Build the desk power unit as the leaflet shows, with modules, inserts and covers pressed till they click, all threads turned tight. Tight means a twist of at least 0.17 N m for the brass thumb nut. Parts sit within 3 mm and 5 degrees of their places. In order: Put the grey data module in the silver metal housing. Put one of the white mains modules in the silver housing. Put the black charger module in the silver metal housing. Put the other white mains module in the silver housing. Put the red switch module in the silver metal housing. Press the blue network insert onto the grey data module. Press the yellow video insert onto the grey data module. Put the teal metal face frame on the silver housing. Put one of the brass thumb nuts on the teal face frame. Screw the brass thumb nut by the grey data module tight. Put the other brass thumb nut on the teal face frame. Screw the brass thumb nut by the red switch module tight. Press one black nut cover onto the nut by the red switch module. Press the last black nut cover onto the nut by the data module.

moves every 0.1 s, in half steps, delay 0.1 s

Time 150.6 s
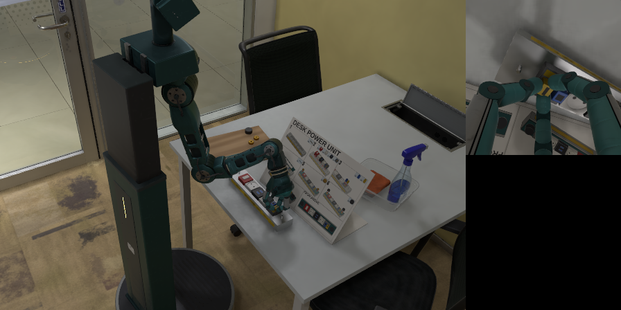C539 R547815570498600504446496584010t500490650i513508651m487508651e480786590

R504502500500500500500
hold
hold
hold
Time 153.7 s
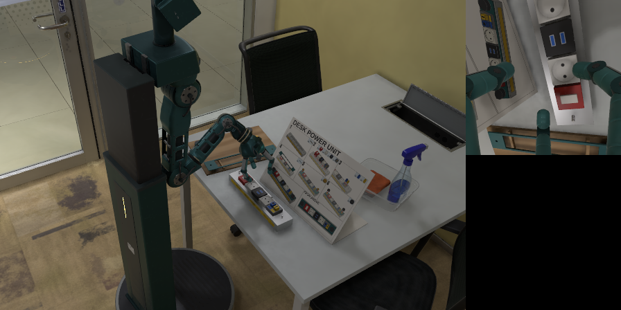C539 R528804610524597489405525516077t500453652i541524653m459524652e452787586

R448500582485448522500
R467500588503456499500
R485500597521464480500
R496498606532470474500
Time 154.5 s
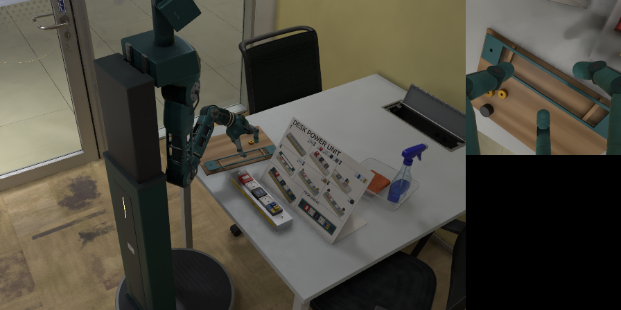C539 R519804651537592514414539468078t500453652i541524653m459524652e457788584

R503548542499492504500
R501548518495496507500
R500536504495498507500
hold
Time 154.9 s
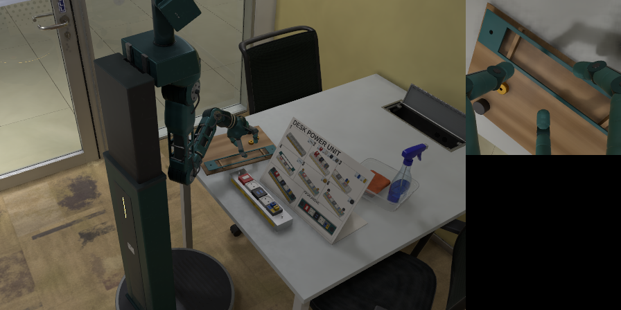C539 R520813659533593514415536462078t500453652i541524653m459524652e459788588

hold
hold
R504506501501500498500
R506514502503500499500
R506524502
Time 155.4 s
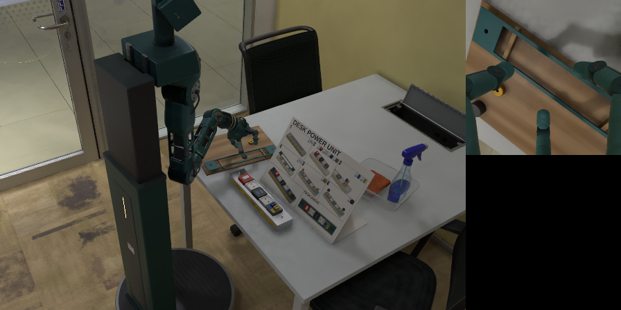C539 R520815659533593514415536462078t500453652i541524653m459524652e459788588

R504530501
R502530501501500498500
R500526500
R500518500
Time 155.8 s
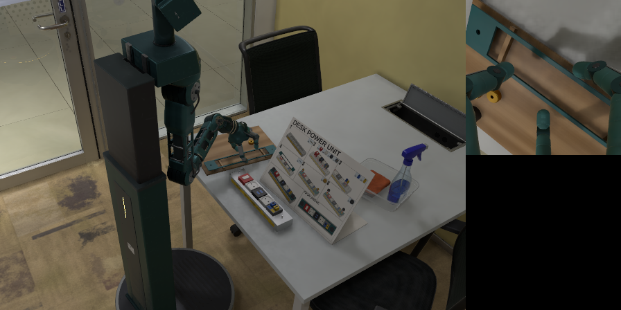C539 R521821660533593514415536462078t500453652i541524653m459524652e459788587

R500510500
R500504500
R500502500
Rt500503500i498499500m502499500
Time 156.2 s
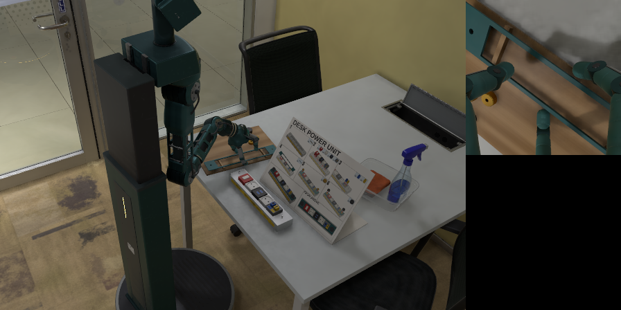C539 R521823660534593515415537462077t500453652i541524653m459523652e458788586

Rt500508500i493496500m507496500
Rt500501500i499499500m501499500
Rt500507499i490494498m510494499
Rt500515496i479488494m520488494
Rt500525492i468481487m531482488
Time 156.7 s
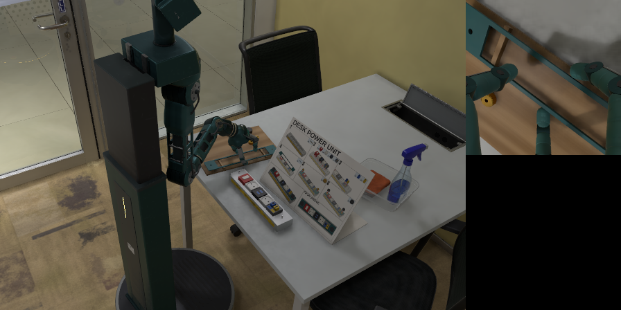C539 R521823660533593515415537462069t500458652i538522653m463521652e458788586

Rt500521493i467481486m530483487
Rt500511496m529483487
Rt500499501i471483489m525485490
Rt500481508i494496500m502499501
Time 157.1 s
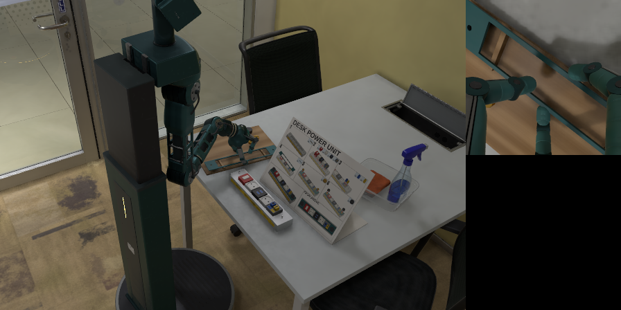C539 R521823659534593514415537462048t500483645i536521652m467519652e458788586

Ri493496500
Ri492495500m503498501
Rt500496501i490494499m505497500
Ri489494499m506496500
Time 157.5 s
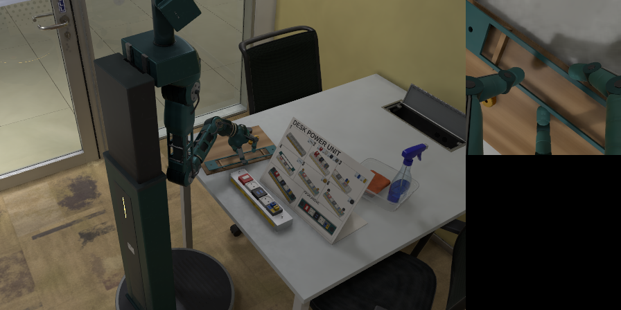C539 R521823660534593515415537462062t500465653i537521653m465520653e458788586

R500498500i488493498m507496499
R500494500i487493498m508495499
R502486501i487492497m509495498
R502476501m510494497
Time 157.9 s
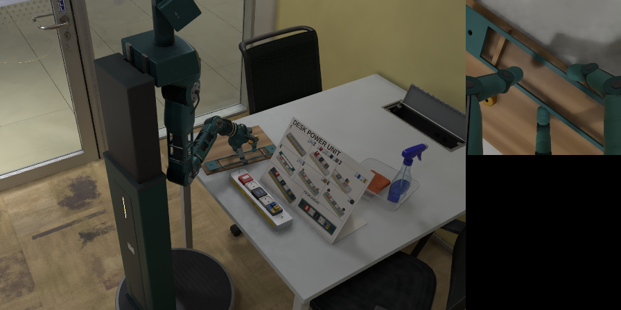C539 R521822660533593515415536462062t500464653i535520654m464521654e458788586

R500462500i487492496m512493497
R498450499m513493496
R498442499500502500500i486492495m514492496
R494440493501506503500i486492495m515492495
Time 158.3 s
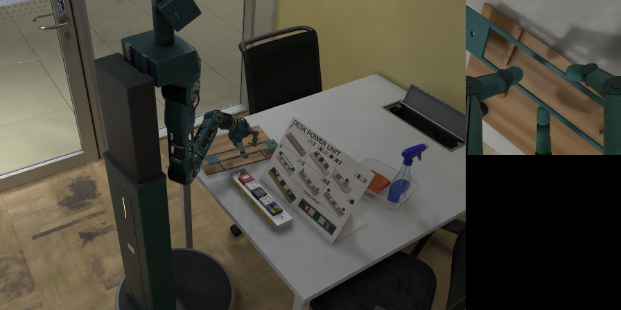C539 R521814660534593515415537463061t500464653i534520654m464521654e459788588

R480452479502516505500i485491495m516491495
R466472462506528507500m517490495
R452488448508542507500i484491495m517490495
R445496439510550508500m518490494
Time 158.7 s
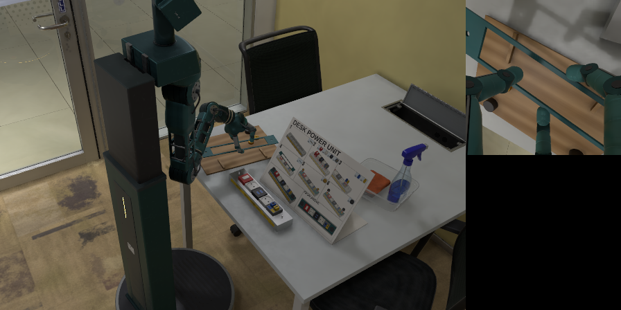C539 R516805654532594513409535477061t500464653i534520653m464521653e460788589

R444498436510552508500i483490494m519489494
R448500436510552508500m520489494
R464502438508552507500i482489494m520488494
R487504441503550508500i481489493m521488493
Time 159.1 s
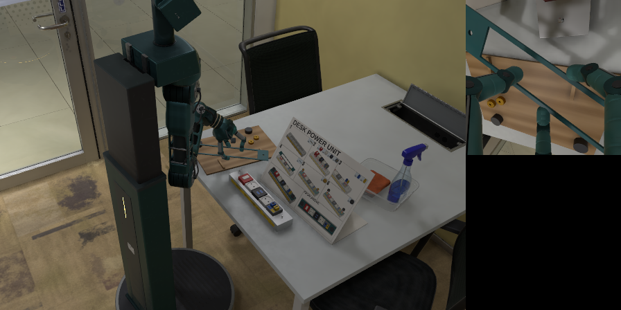C539 R504805640531595509406530515061t500464653i534520653m465520653e459787582

R522508444497546507500m522488493
R554510446493542506500i480488493m522487492
R571510442491540505500m523487492
R573508437490540504500i479488493m524486492
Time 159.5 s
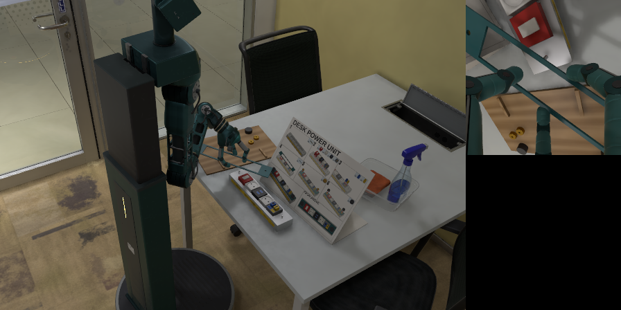C539 R511806628528596498414526544061t500464653i534520653m465520653e458788583

R569508431488538502500i478487492m524486491
R562508426489536500500m525486491
R555510421490536498500i477487492m526485491
R551508417488536497500i477486491m526485490
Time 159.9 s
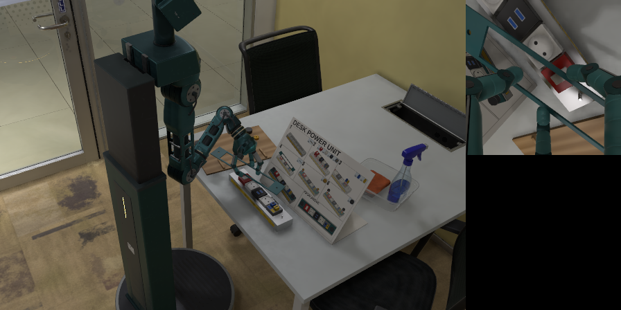C539 R524808613523596485429528564061t500464653i534520653m465520653e459788589

R543508414488534497500i476486491m527484490
R535508417489530496500
R524506430491524496500i475485491m528484490
R516504450493518497500i474485490m529483489
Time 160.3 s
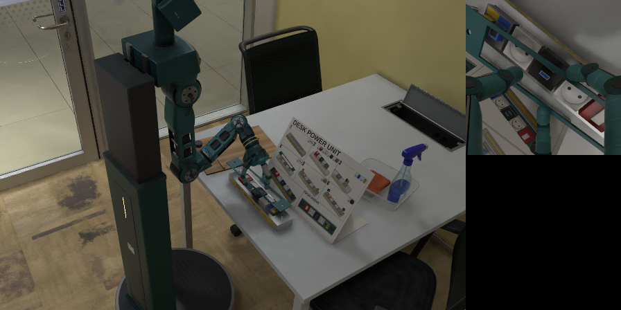C539 R533810596520594473446534577061t500464653i534520653m465520653e461788592

R507502473
Ri473484489m530483488
R500500500498500499500
Ri472484489m531482488
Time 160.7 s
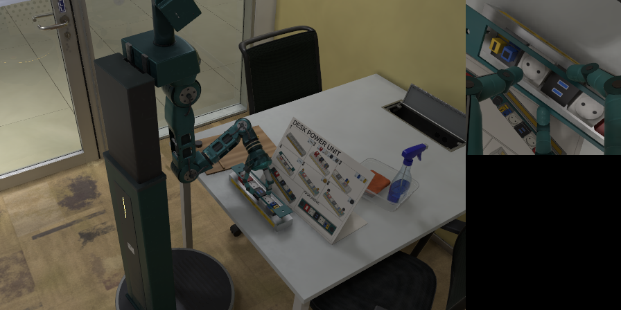C539 R534810590519593470451536579060t500464653i534520653m465520653e461788592

Rm531482487
Ri471483488m532482487
R501502498501500498500i470483488m532481486
R501508498i470483487
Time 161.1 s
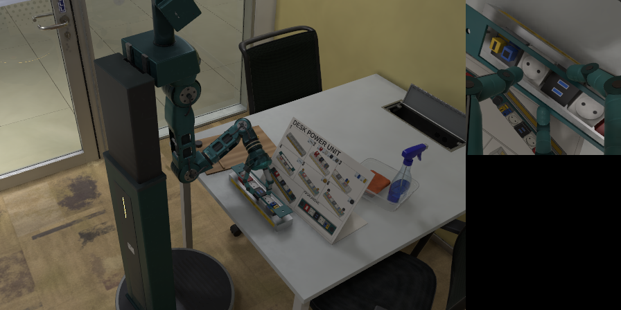C539 R534810591519593469451536579060t500464653i534520653m466520653e462788592

R499512497503500499500i469482487m533481486
R499516497503500499500m534481485
R500514500i468482486
R500510500m534480484
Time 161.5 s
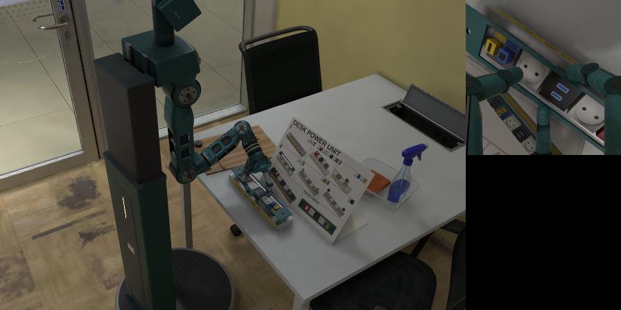C539 R534813590520593470452536580060t500464653i534520653m466520653e460788591

Ri467481486m535480484
R500502500i467481485
Ri466481485
Ri466480484m535480483
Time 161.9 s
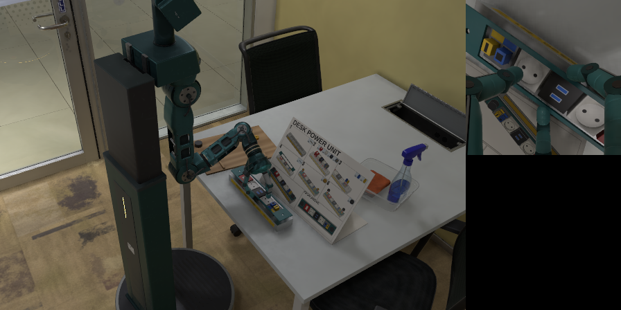C539 R534814590520593470452536580060t500464653i534520653m466520653e459788591

Ri465480484
R500500500501502498500m536479483
Ri464479483
R498504499
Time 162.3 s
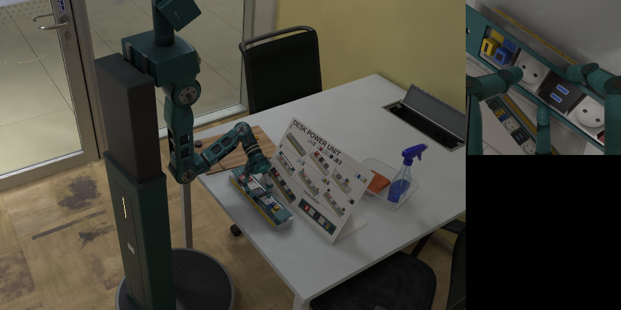C539 R534814590521593471453536580060t500464653i534520653m466520653e459788591

R498508499
R500508500
R500512500
R500514500
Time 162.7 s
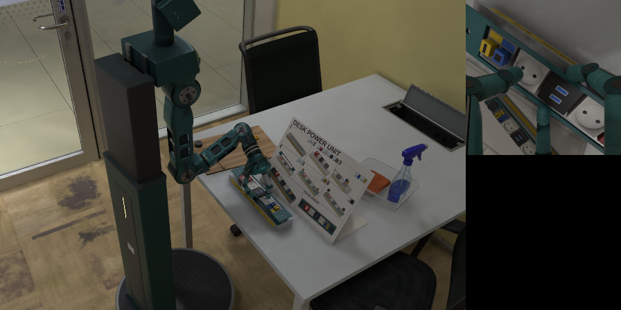C539 R534815590521593471453536580060t500464653i534520653m466520653e459788591

R500498500
Ri472484485m524486488
Ri473484486m523487489
Ri474485486m522487489
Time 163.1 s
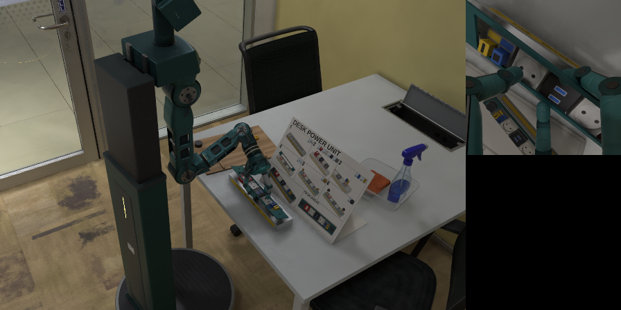C539 R534815590520593471452536580048t500464653i526515651m474515651e459788591

Ri475486487m522487490
Ri476486488m521488490
R503498499i477487489m520488491
R503494499i478487489m520489491
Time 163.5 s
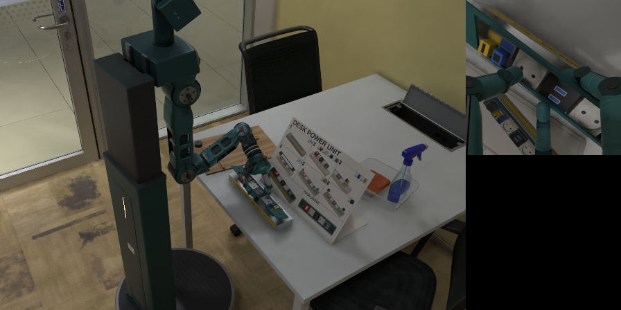C539 R534815590520593470453536580048t500464653i526515651m473515651e459788591

R503490499i479488490m519489492
R503486499i480488491m518489492
R503482499i481489491m517490492
R502482501i482490492m517490493
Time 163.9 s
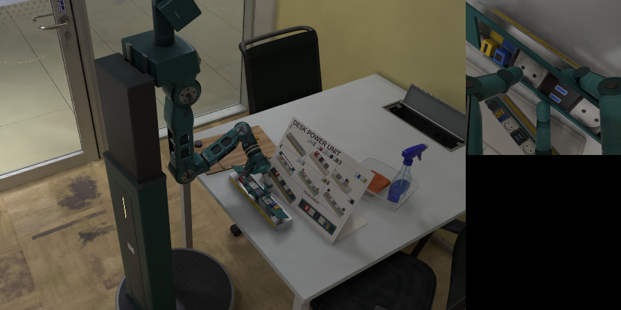C539 R534814590520593470452536580047t500464653i525515651m473515652e459788591

R502482501i483490492m516491493
R500488500i503502502m501499500
R500490500i511506505m495503502
Ri515509507m490506504
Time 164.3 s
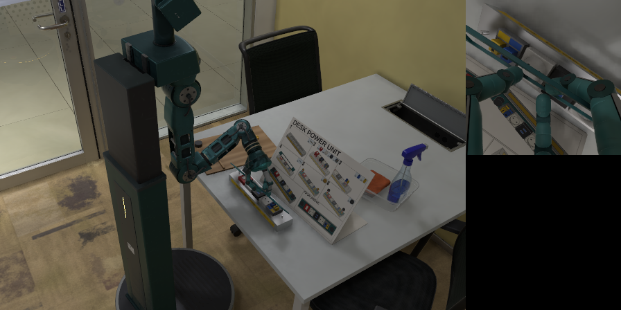C539 R534811590521593471453536580027t500464653i512507646m487508646e460788592

Ri515509505m486508505
Ri512507503m487508504
hold
Rm495503501
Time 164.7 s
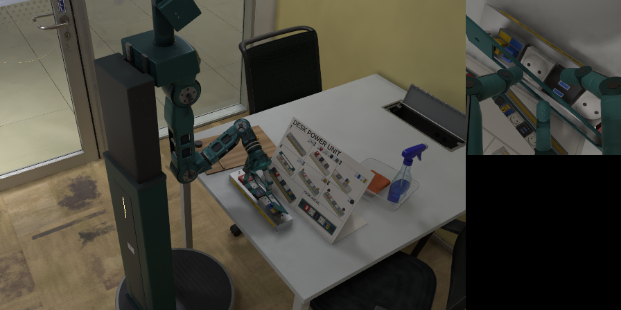C539 R534810590521593471453536580051t500464653i529517652m472516652e461788592

hold
hold
R500490500502500501500t500497500i503502501m496502501
R501478496504502500500m497502500
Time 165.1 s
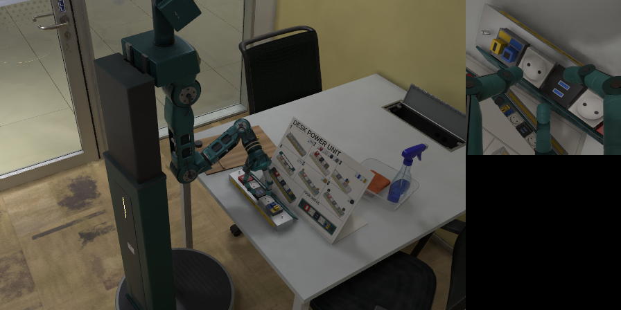C539 R534810590521593471453536580055t500464653i531518652m469518652e461788592

R509468488514508493500t500492500i507504500m493504500
R515462478526516484500t500488500i510506500m490506500
R525458465541524478500t500484500i514508500m486508500
R534460458555532470500t500483500i516509500m484509500
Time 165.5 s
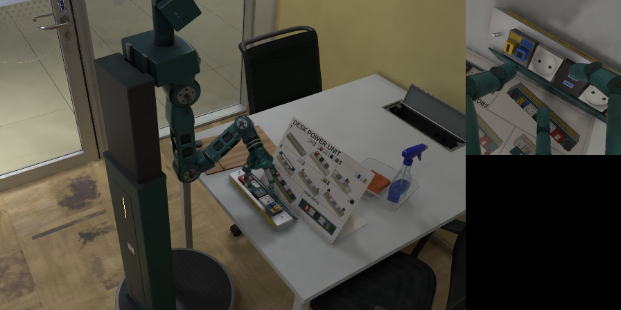C539 R537803587526595482462527588075t500453653i539523653m461523653e463788593

R544464466559538466500t500482500i516509500m484509500
R548470483555540464500t500482500i516509500m484509500
R553474497552542463500t500482500i516509500m484509500
R554478505550548462500
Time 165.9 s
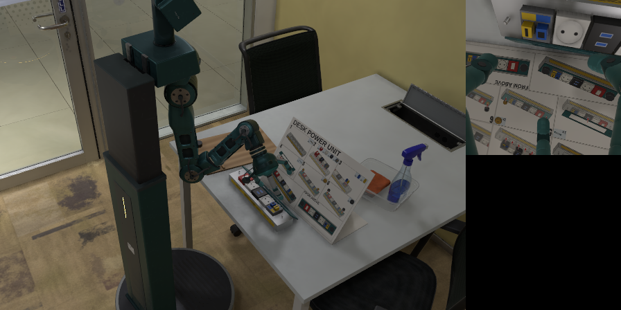C539 R547796582548587512491492599120t500431653i559534653m441534653e467788592

R555476503550552462500
R551474497550554462500i502501499
R548472489551554464500
R542472480552556467500
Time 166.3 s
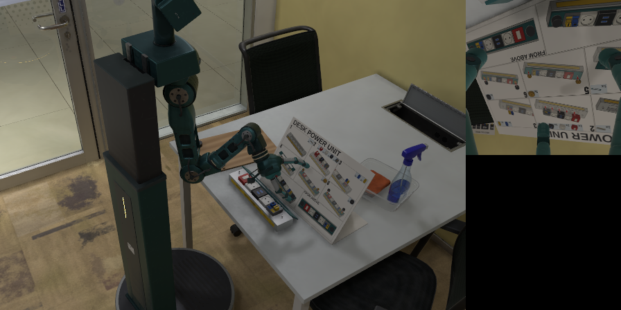C539 R559790583575564516520455587139t500422653i567539653m433539653e469788591

R536474474551558469500
R530478469552558471500
R524482462554558472500
R518486455554560474500
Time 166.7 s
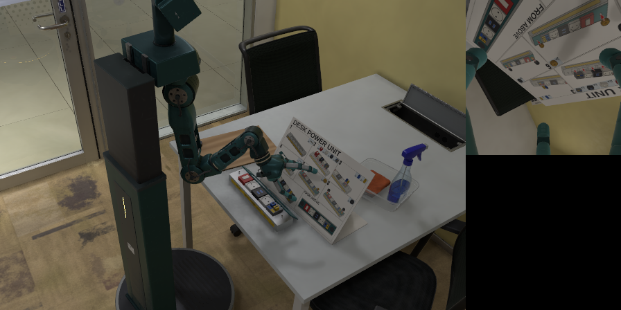C539 R567784576591542501536421550139t500421653i567539652m433539653e470788591

R510492454554560479500
R503496454555560481500
R496504451554562483500
R492512451554562485500
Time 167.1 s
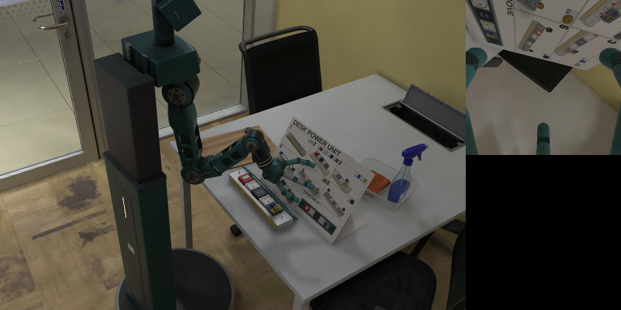C539 R569783566591532474533406499139t500421653i567539652m433539653e470788590

R486518455555562487500
R480522459556562490500
R473528465557562493500
R470534473556560495500
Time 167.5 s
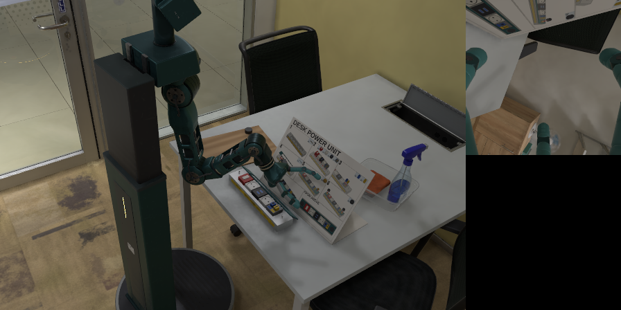C539 R565787556576541450513414450139t500421653i567539652m433539653e472787589

R467538480555562498500
R464538488556562501500
R462540498558562502500
R461540506557560503500
